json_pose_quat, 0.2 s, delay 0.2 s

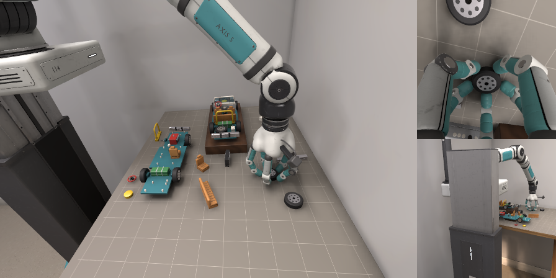R 701 -160 16, 0 0 -100, -71 71 0, 41, tips 0 -28 146, 27 -9 146, 17 23 146, -17 24 146, -27 -9 146. Base. Camera 571 -560 406, -6 84 -55, 99 0 -11
{"arm": {"position": [0.701, -0.160, 0.016], "rotation": [0.002, -0.382, 0.924, 0.001], "gripper": 0.041, "thumb": [0.000, -0.028, 0.146], "index": [0.027, -0.009, 0.146], "middle": [0.017, 0.023, 0.146], "ring": [-0.017, 0.024, 0.146], "little": [-0.027, -0.009, 0.146]}, "base": [0.000, 0.000, 0.000]}

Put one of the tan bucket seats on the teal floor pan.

{"arm": {"position": [0.701, -0.159, 0.017], "gripper": 0.024, "thumb": [0.000, -0.025, 0.146], "index": [0.021, -0.006, 0.145], "middle": [0.014, 0.019, 0.145], "ring": [-0.014, 0.019, 0.145], "little": [-0.022, -0.007, 0.145]}}
